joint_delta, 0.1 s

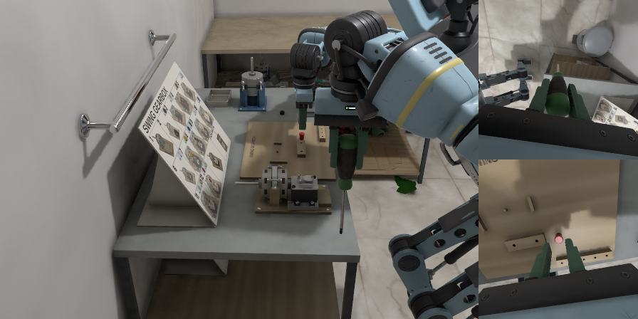R joints 121 59 -85 122 -90 92 66, 448 -262 65, 1 0 -100, -6 -100 0, 25. L joints 161 62 -94 104 115 -114 127, 440 349 299, -1 0 -100, 99 -16 -1, 31. Torso joints 292. Base. Camera 596 1053 721, 3 -86 -51, -100 -2 -3

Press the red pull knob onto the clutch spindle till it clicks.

R495500498499494496498500 L500499500499500500500469 B500500500
